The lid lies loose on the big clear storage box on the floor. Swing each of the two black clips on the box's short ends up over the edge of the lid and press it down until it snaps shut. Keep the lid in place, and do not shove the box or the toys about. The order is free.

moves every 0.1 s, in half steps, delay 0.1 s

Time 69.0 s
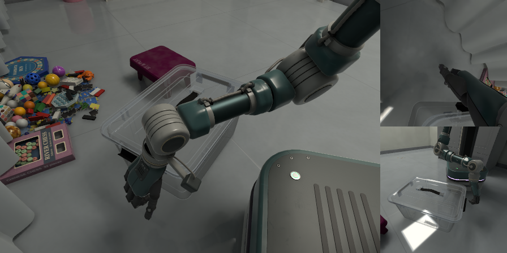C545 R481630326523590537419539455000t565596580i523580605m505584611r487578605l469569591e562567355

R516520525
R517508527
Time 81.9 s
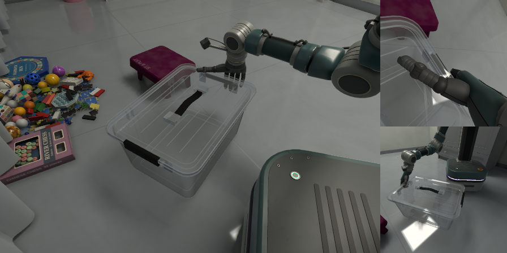C545 R533625422493593464518537591045t623522543i523580605m505584611r487578606l468569591e594565358

R505490506
R507492510
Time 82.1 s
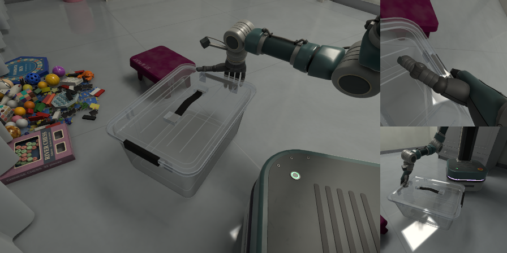C545 R534624422493593464518537591045t623522543i523581605m505584611r487578606l468569591e594565359

R510490513
R511486514
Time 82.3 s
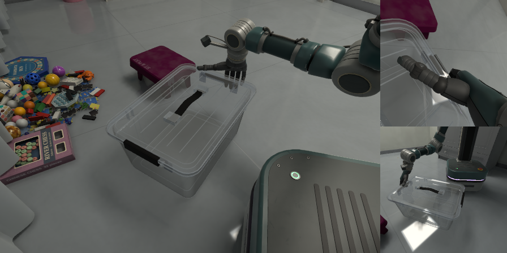C545 R535624423493593463518537591045t623522543i523581605m505584611r487578606l468569591e595564360

R510480513
R507476512
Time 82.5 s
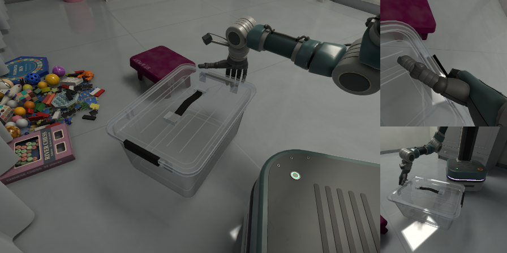C545 R536622425493593463518537591045t623522543i523581605m505584611r487578606l468569591e595564360

R506474511
R505472506
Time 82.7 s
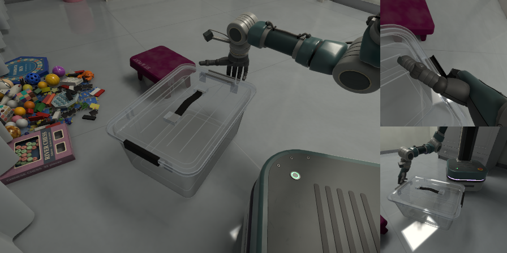C545 R536620426493593464518537591045t623522543i523581605m505584611r487578606l468569591e596563361

R501472502
R498474497
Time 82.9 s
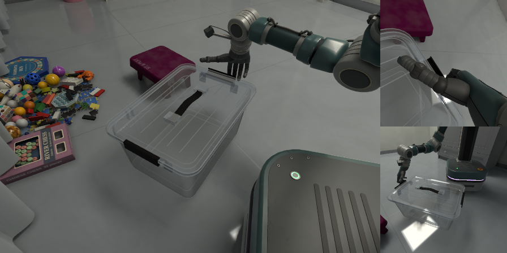C545 R537617426493593464519537591046t623522543i523581605m505584611r487578606l468569591e596563362

R495478494
R495482494
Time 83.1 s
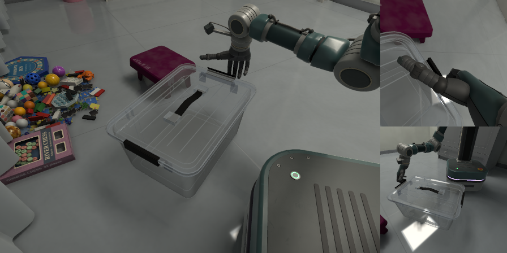C545 R536615426493593464518537591046t623522543i523581605m505584611r487578606l468569591e596563362

R495488494
R495492494
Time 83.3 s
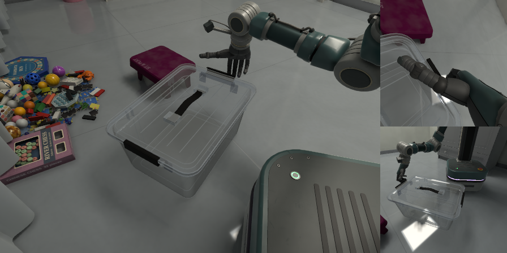C545 R536614425493593464519537591046t623522543i523581605m505584611r487578606l468569591e596563362

hold
hold
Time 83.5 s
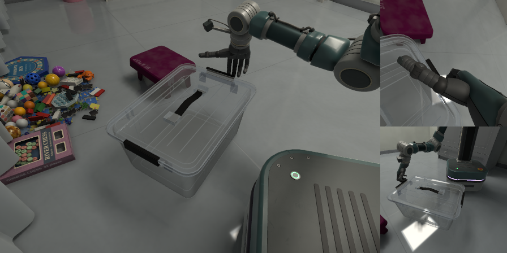C545 R535613425493593464518537591045t623522543i523581605m505584611r487578606l468569591e596563362

R500500497
hold
R500496500
R504476505
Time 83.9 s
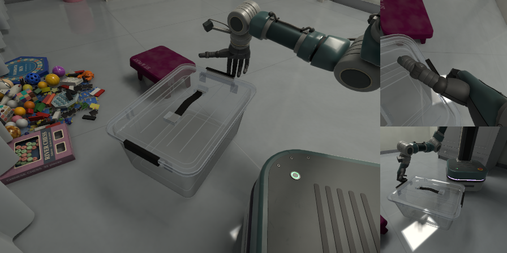C545 R535613425493593464519537591046t623522543i523581605m505584611r487578606l468569591e596563362

R507452512
R511428514
